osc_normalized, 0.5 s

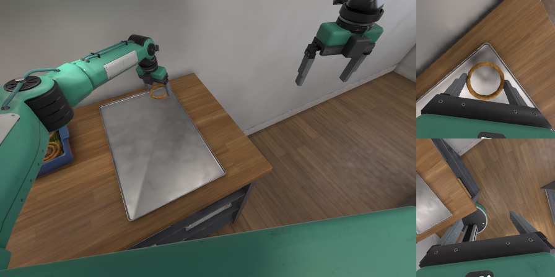R 489 -353 296, 0 0 -100, 0 -100 0, 110. L 820 108 49, 13 -8 -99, -48 -88 1, 86. Base. Camera 130 -12 577, 60 -8 -80, -14 -99 0

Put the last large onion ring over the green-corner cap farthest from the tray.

[-0.001, 0.002, 0.001, 0.000, 0.000, 0.000, -1.00, -0.314, 0.494, 0.263, 0.000, 0.000, 0.000, -0.53, 0.000, 0.000, 0.000]
